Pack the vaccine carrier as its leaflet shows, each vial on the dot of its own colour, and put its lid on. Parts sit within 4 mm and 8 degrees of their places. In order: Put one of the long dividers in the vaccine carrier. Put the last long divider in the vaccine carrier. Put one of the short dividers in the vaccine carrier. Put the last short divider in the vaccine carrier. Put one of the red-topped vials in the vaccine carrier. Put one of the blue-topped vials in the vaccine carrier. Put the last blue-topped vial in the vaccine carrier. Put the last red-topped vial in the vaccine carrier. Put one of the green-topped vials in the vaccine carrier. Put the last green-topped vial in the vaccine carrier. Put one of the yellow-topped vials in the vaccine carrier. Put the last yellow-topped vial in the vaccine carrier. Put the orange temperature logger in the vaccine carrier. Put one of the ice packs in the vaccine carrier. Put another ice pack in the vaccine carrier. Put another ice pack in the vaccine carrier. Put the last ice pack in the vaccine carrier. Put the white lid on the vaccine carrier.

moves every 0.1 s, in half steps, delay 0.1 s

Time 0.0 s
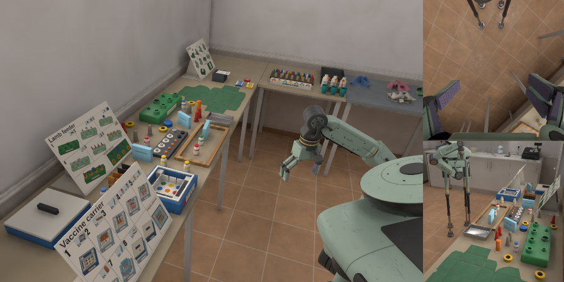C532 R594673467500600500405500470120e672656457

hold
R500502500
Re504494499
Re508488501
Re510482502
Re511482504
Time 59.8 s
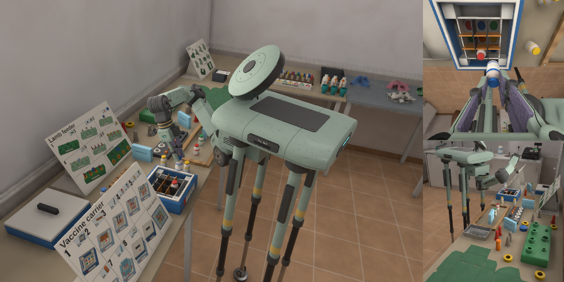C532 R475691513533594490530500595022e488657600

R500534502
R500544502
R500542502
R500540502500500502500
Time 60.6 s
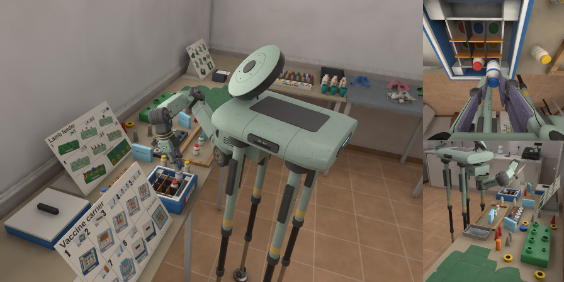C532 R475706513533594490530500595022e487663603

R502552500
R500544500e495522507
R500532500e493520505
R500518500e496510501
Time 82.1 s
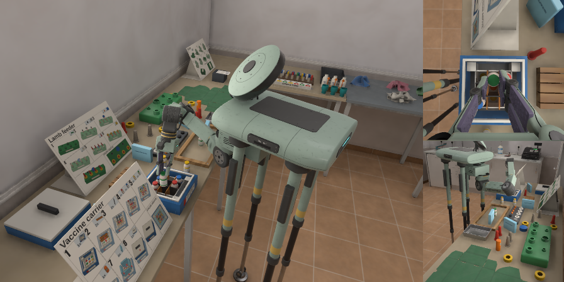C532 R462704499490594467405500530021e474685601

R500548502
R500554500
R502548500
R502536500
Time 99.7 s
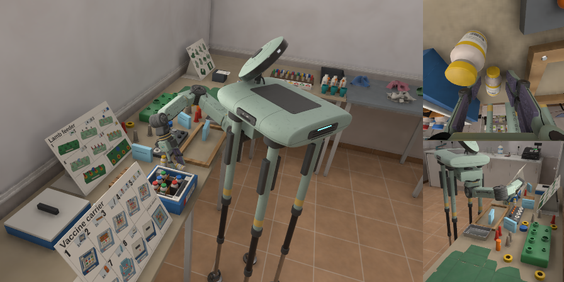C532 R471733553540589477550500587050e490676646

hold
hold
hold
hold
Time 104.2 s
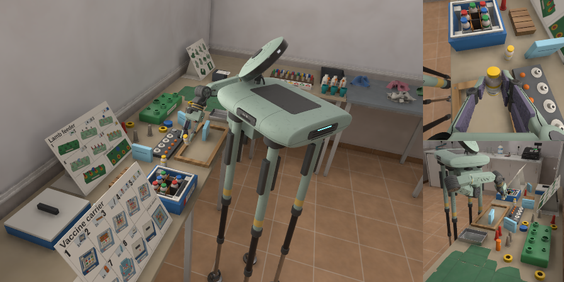C532 R482705577472582450412500548031e575653657

R500500500e526438448
Re512466469
hold
hold
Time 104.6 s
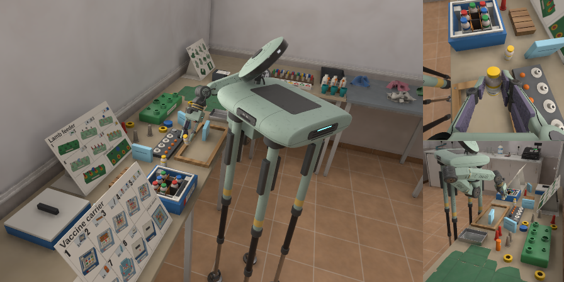C532 R482705577472582449412500548031e579644650

R496504468485480507500e458566562
R491510436470458512500e402632610
R487514419460444512500e367654607
R489516415455440509500e352648573
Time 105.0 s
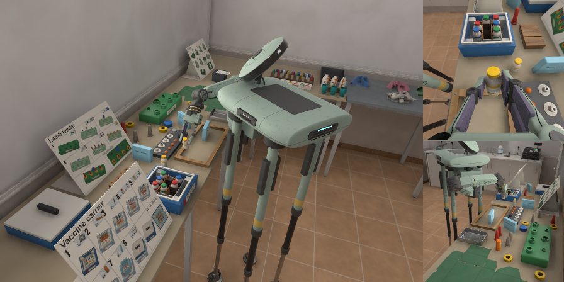C532 R480707567483569430403501524031e561666666

R491522418458444506500
R493536428462450502500
R494552452473468499500
R499564474485484499500
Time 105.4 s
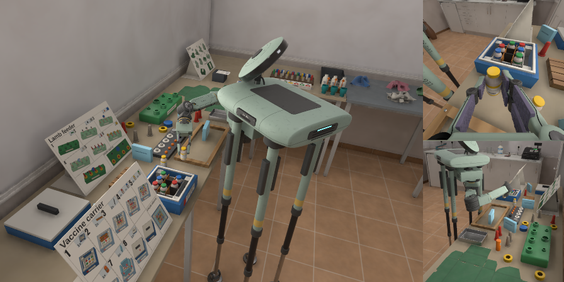C532 R479714552510547412401501489031e535692671

R500562492
R500552498
R500530502502500502500
R500510502
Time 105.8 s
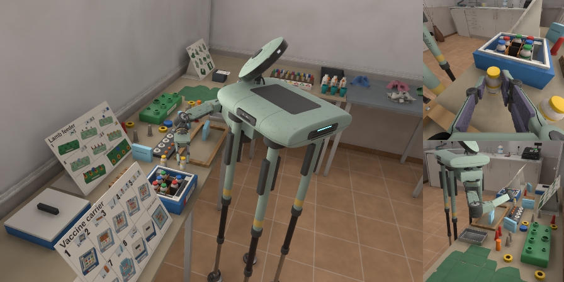C532 R479725551512545412401500487031e533699671

hold
hold
hold
R500508500
R500516500
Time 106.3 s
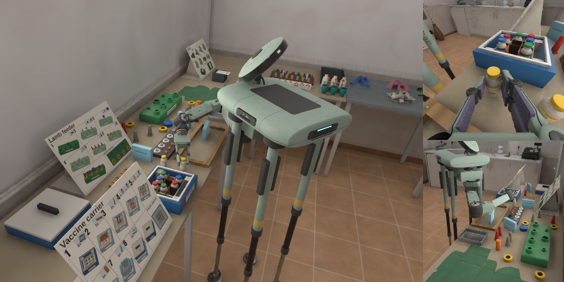C532 R479725551512546412401500487031e533699671

R498518500
R498518502
hold
R500504500500500500517
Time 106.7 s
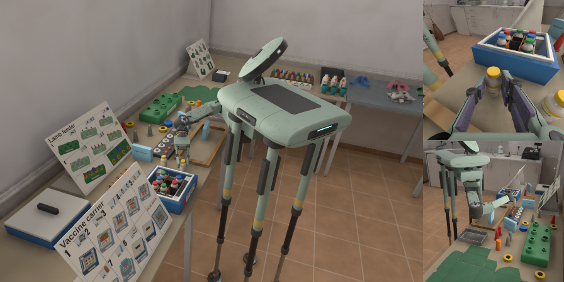C532 R479729551512545412401500487031e533701671

hold
hold
hold
hold
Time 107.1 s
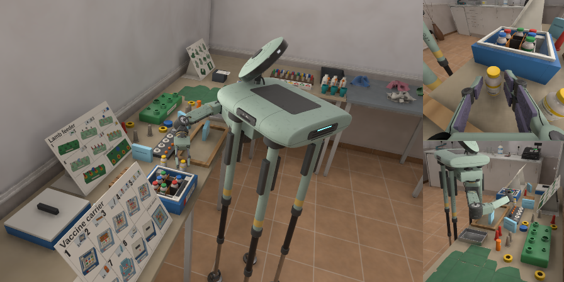C532 R479729551512546412401500487048e533701671

hold
R500494500
R500468500e500478502
R500438500
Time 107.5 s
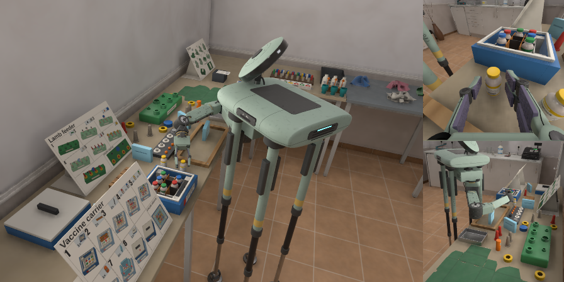C532 R479726551512546412401500487048e533699671

R500418500
R500412500502500500500
R500418498519504502500
R499428496540506504497
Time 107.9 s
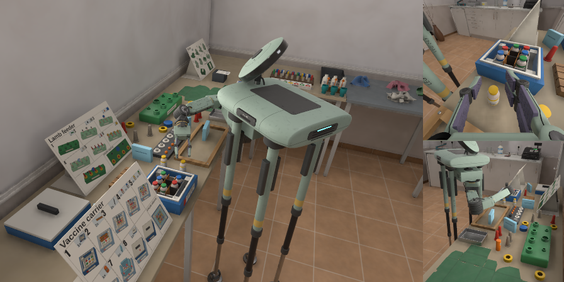C532 R479709551510551415401500488048e533687670

R502456491556508505500
R502480489564510503500e477340437
R502496491568512502500e457372429
R501500494572512504497e436394419
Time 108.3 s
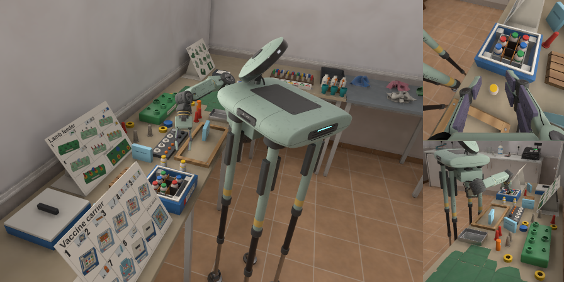C532 R479703549503583445400501495045e527654658

R501506494572512502500e411424412
R501508494571512500500e382462412
R499514496557510499500e386492423
R500518498543508499500e411502436
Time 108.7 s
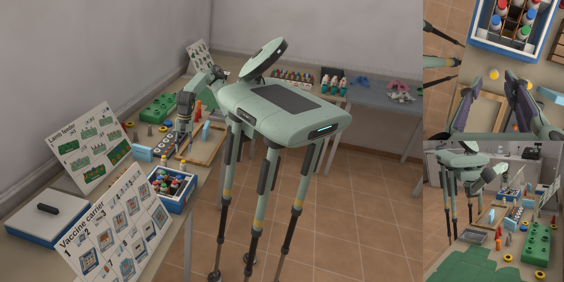C532 R479704548500599490400500504045e507644641

R500512500522504500500e452502463
Re485502487
R500502500
R500502500500500500500
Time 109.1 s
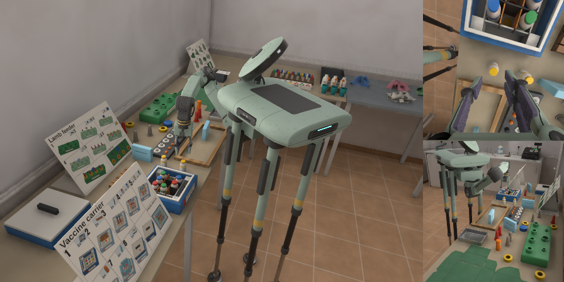C532 R479706548500600500400500506045e501645636

R500506500e494506501
R500536500e467542507
R500568500e439582512
R500574500e441588510
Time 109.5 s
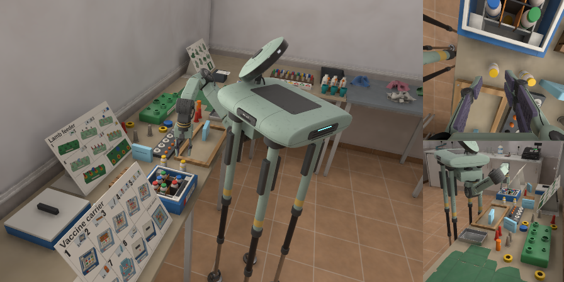C532 R479713548500600500400500506045e494653637

R500558500500500500470e456572505
R502530500e478538502
hold
hold
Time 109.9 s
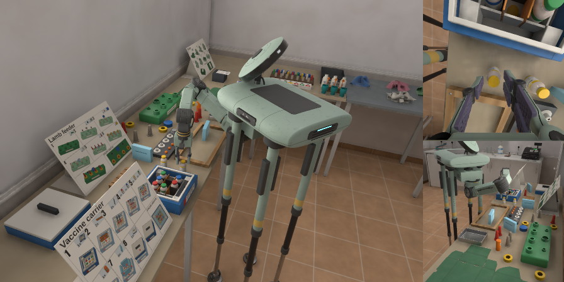C532 R479721548500600500400500506033e488663638

hold
hold
hold
hold
R500494500500500500492
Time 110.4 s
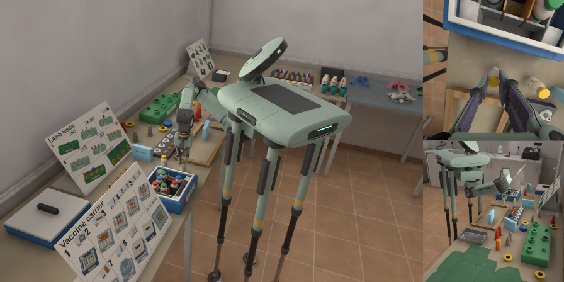C532 R479721548500600500400500506021e488663638

R500466500e489516498
R500432498e486512493
R498414488e492484479
R495410475502504500500e495456464
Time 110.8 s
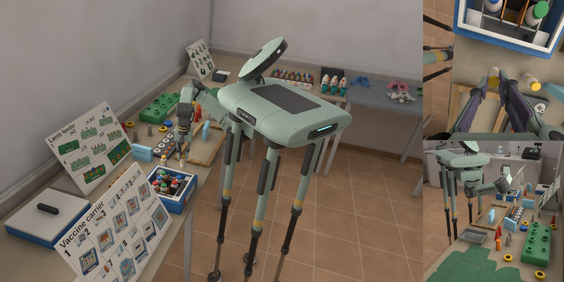C532 R479709547500600500400500506021e487663636

R491422445502508500500e479452439
R487442417500512500500e454474414
R483464395500514500500e444486395
R481482386498516500500e439502384
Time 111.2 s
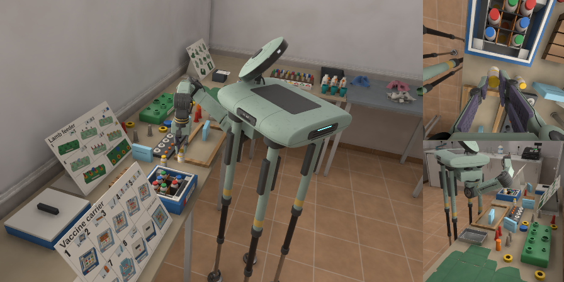C532 R476696532500600501401500513021e479656619

R480494384498516500500e452500385
R479500380498516500500e468490386
R480502382498516502500e474500385
R481502388498516502500e475516389
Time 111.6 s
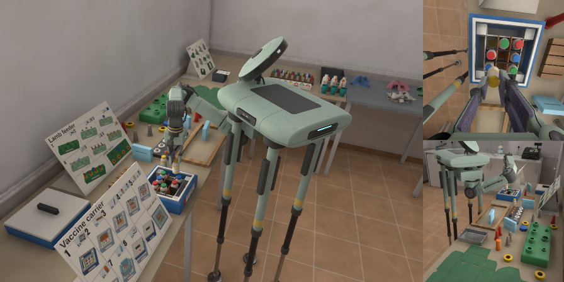C532 R473695507501600501403500525021e471656595

R487514415498512502500e483518416
R491522447498508502500
R495516476
R496506493
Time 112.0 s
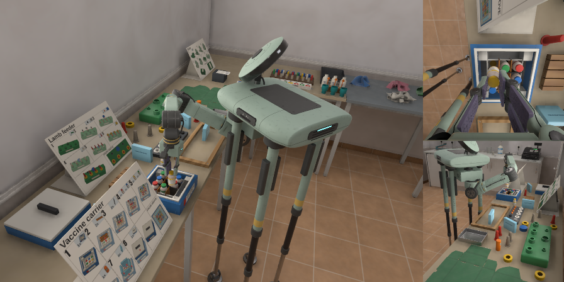C532 R471698494500600501405500531021e469658582

hold
hold
R502518500
R502536500
